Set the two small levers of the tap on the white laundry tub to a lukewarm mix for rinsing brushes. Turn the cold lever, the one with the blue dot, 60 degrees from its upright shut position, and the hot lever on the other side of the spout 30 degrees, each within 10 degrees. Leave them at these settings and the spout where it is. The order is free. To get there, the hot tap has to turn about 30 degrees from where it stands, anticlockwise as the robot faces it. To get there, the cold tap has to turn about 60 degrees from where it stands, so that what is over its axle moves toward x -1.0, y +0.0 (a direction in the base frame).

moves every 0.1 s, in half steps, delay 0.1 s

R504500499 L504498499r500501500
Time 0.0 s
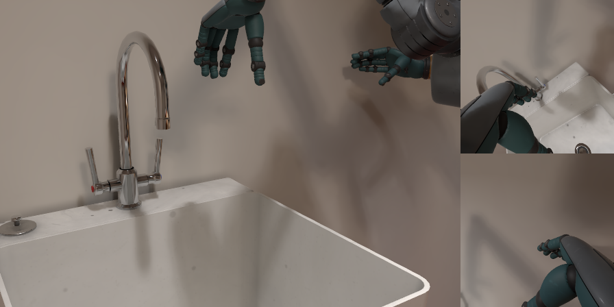C516 R589535565409531473461458582096t515488623i521606624m504606625r487607622l472604602e702556540 L504523449500600500552500414096t515512623i521394624m504394625r487393622l472396602e543453478

L503504506500498502500t500494501i500506501m500506500r500506500l500504502
L501510514503494504500t500489501i500511501m500512500r500512500l500509504
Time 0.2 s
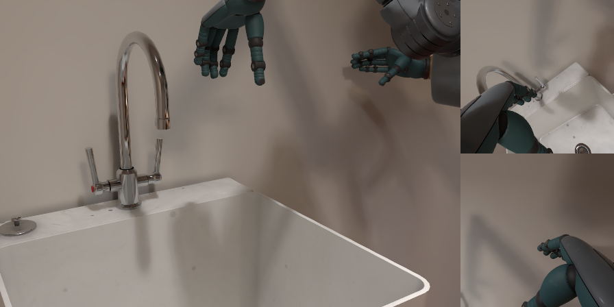C516 R589535565409532473461458582096t515488623i521606624m504606625r487607622l472604602e702556540 L504523450500600500552500415096t515512623i521395624m504394625r487394622l472396602e543453478

L495520529505488507500t500489501i500512501m500512500r500512500
L492530542508482511500t500488500i500512500m500512500r500512500
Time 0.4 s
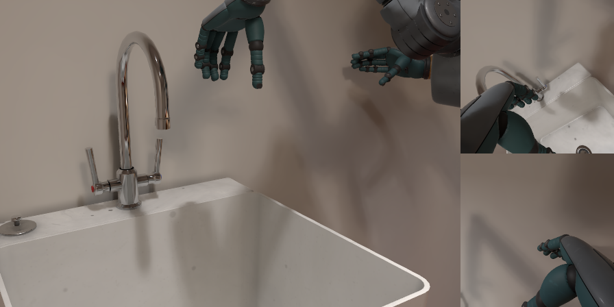C516 R589535565409532473461458582096t515488623i521606624m504606625r487607622l472604602e702556540 L503525452498600501555502416086t515504624i521403626m504402625r487402622l472402605e543453479

R502500500 L489536551508478513500t500498500i500501500m500501500r500506500l501505503
L484542558511476514500t500486500i500506500m500503500r500505500l501506503
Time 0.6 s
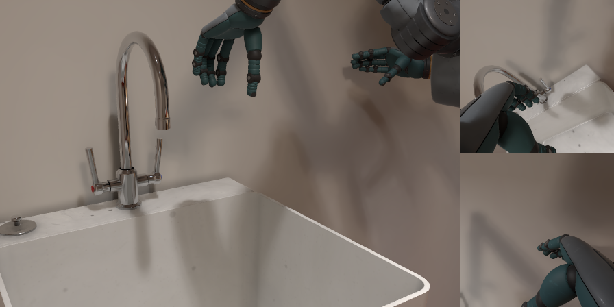C516 R589535565409532473461458582096t515488623i521606624m504606625r487607622l472604602e702556540 L502529457493600504561507421074t515498624i521410626m504409625r488409622l472404606e544453482

L479546561513474516500t500497500i500502500m500503500l500507503
L474548556513472516500t500496500i500504500m500505500r500503500
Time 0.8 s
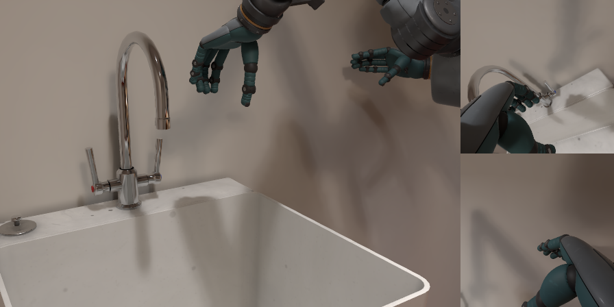C516 R589535565409532473461458582096t515488623i521606624m504606625r487607622l472604602e702556540 L499534464487599508567514428069t515493625i521411626m504408625r488411622l473408608e545454486

L468546549513472516500t500501500i500499500m500501500
L463544544513472516500t501484499i500507500m500503500
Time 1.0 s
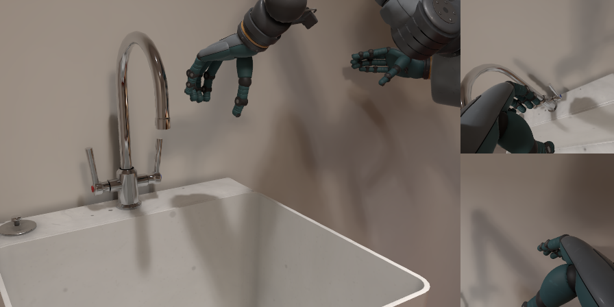C516 R589535565409532473461458582096t515488623i521606624m504606625r487607622l472604602e702556540 L495539471481598511574521436065t515492625i521412626m504412625r488412622l472412609e544455488

L458544538515472514500t499500500i500502500
L453544531515472514500t500492500i500505500m500504500
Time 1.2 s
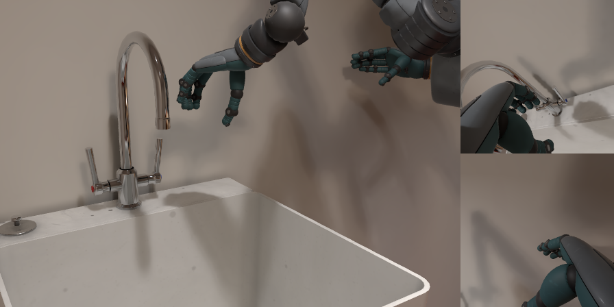C516 R589535565409532473461458582096t515488623i521606624m504606625r487607622l472604602e702556540 L491544476474596513579529446057t516485624i521415626m504412625r488413622l472412610e543457490

L445542522515472514500t499508500i500498500m500501500
L439540513517472513500
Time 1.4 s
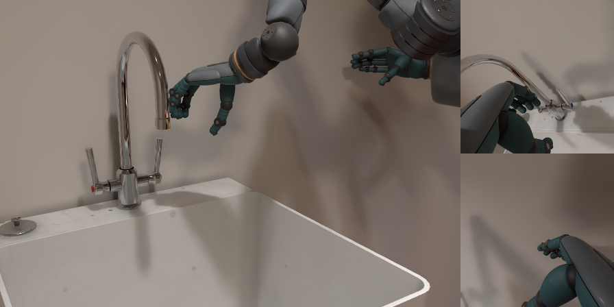C516 R589535565409532473461458582096t515488623i521606624m504606625r487607622l472604602e702556540 L485550479469594516583535456056t515486625i521416626m504415625r488413622l472412610e539461490

L440536505517474513500
L443530499514478512500
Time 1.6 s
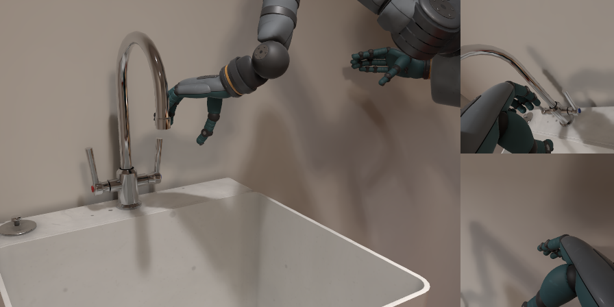C516 R589535565409532473461458582096t515488623i521606624m504606625r487607622l472604602e702556540 L478554481463591518585541467061t515490624i521415626m504414625r488413622l472412610e535465490

L452522495512482508500
L466514494507488507500
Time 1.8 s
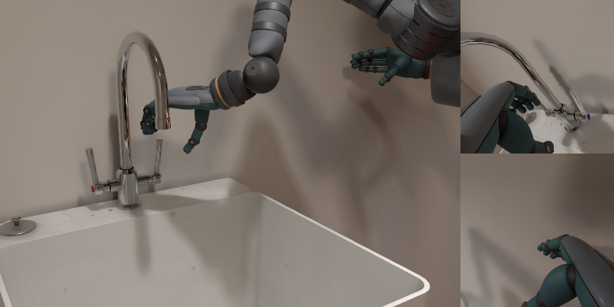C516 R589535565409532473461458582096t515488623i521606624m504606625r487607622l472604602e702556540 L471557480458589519586545476062t514492624i521414626m504414625r488413622l472412610e531470489

L481506495505494503500
L493500497502498502500
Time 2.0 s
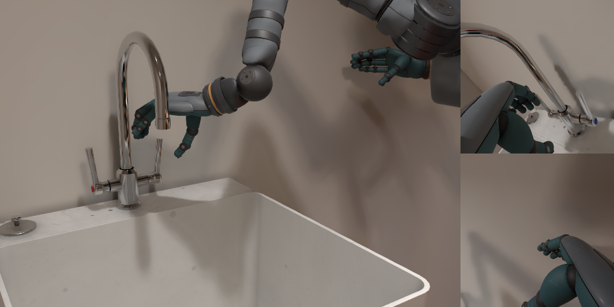C516 R589535565409532473461458582096t515488623i521606624m504606625r487607622l472604602e702556540 L468559480456588520586548481062t514492624i521414626m504414625r488413622l472412610e529473488

L502498500
hold
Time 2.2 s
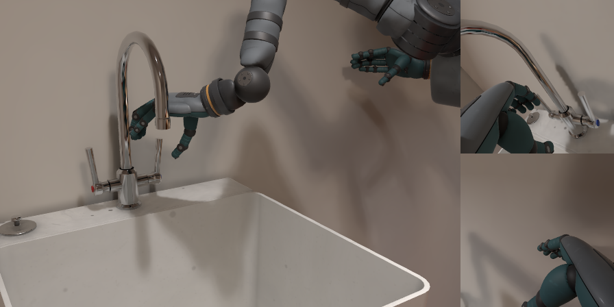C516 R589535565409532473461458582096t515488623i521606624m504606625r487607622l472604602e702556540 L467559480456587520586548481063t514492624i521414626m504414625r488413622l472412610e528473487

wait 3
L504496499
L506496499
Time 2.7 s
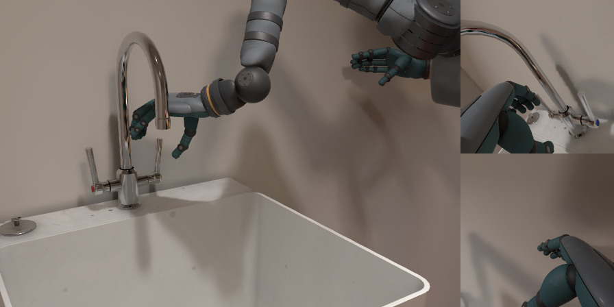C516 R589535565409532473461458582096t515488623i521606624m504606625r487607622l472604602e702556540 L467559480456587520586548481063t514492624i521414626m504414625r488413622l472412610e528474487

hold
hold
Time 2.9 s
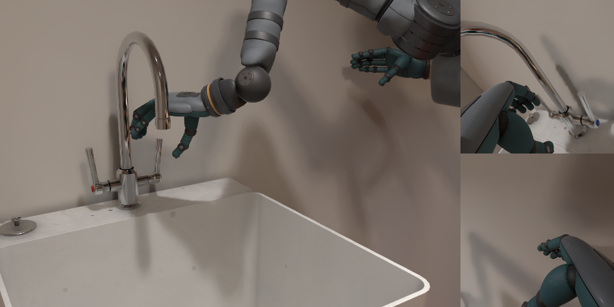C516 R589535565409532473461458582096t515488623i521606624m504606625r487607622l472604602e702556540 L467559480456587520586548481063t514492624i521414626m504414625r488413622l472412610e529473487

L500500498
L488502500500496502500
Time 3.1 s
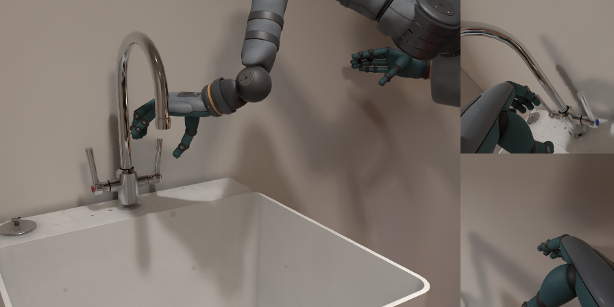C516 R589535565409532473461458582096t515488623i521606624m504606625r487607622l472604602e702556540 L468559480456587520586548481063t514492624i521414626m504414625r488413622l472412610e529473487

L472506503499494504500
L452508507499494504500
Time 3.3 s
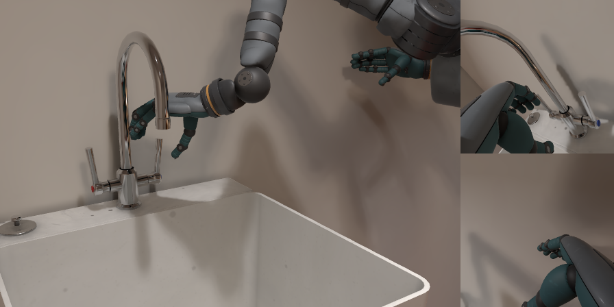C516 R589535565409532473461458582096t515488623i521606624m504606625r487607622l472604602e702556540 L466559480455587520586548482063t514492624i521414626m504414625r488413622l472412610e528474487

L435510510501496506500
L427508514503500506500
